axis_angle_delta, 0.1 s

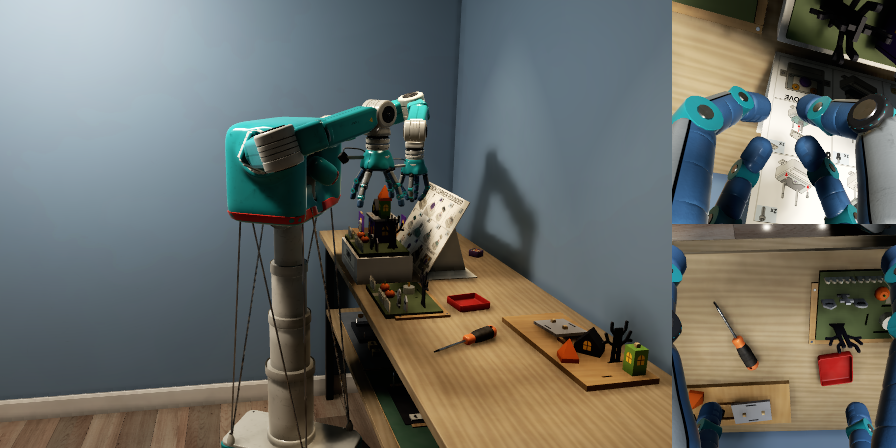R 382 -304 364, 0 1 -100, 30 95 1, 126, tips 0 -73 123, 72 0 123, 0 72 123, -72 0 123. L 386 136 289, 0 2 -100, -100 2 0, 26, tips 0 19 123, 20 0 123, 0 -20 123, -19 0 124. Base. Camera 783 -1767 658, -32 92 -23, 94 33 0

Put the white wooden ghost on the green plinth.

right position: 0.0 0.0 0.0; rotation: -0.73 -0.68 0.00 0.1; thumb: 0.0 0.0 0.0
left position: -1.9 5.9 1.5; rotation: 0.07 0.24 -0.97 1.6; gripper: 2.6; thumb: 0.0 0.0 0.0; index: 0.0 0.0 0.0; middle: 0.0 0.1 0.0; ring: 0.1 0.0 0.0
base: 0.0 0.0 0.0
